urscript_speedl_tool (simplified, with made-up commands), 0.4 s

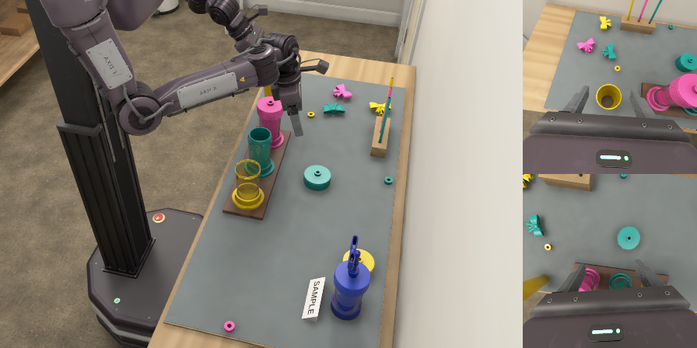R 98 852 1048, 24 97 -1, -2 -1 -100, 91. L 34 863 1308, 63 77 -12, -18 0 -98, 76. Base. Camera 1823, 0 71 71, 100 -1 0

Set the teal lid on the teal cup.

right: speedl(in_tool([0.063, 0.117, 0.136, 0.37, 0.10, -1.14]), a=5)
right: rq_move(45)
left: speedl(in_tool([0.000, 0.001, 0.000, 0.00, 0.00, 0.00]), a=5)
left: rq_move(79)
set_base([0.000, 0.000, 0.000])
